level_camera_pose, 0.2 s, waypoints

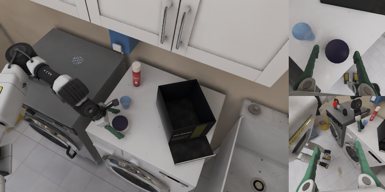R -126 635 -90, -45 59 67, 79 -10 61, 124. L -107 905 414, 46 88 10, 21 0 -98, 124. Camera 1804, 2 84 54, 100 -2 0
R469659228455559567579490561124 L473726353546588510521500402124

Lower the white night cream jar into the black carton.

L475730354548587510521500402084
